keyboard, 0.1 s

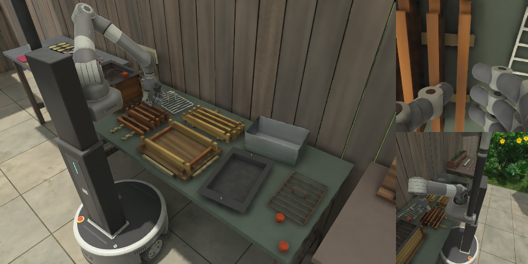R -319 918 1574, 0 100 0, 68 0 74, 21, tips 0 -24 176, 30 21 178, 0 21 178, -30 21 178. Base. Camera 1016, -2 59 80, 100 4 0

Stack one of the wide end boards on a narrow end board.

> f4
